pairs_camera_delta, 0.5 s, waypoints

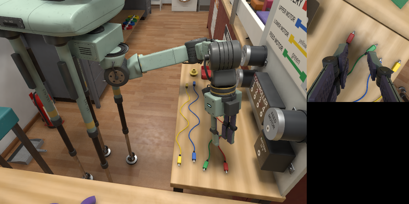R 204 106 581, 13 89 43, -93 26 -25, 30. Base. Camera 598, -4 -76 -65

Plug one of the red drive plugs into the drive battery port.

position x=+30 y=+41 z=+20 rotation rx=+2.2 ry=+21.5 rz=+18.5 | base forward=+0 left=+0 turn_left=+0.0
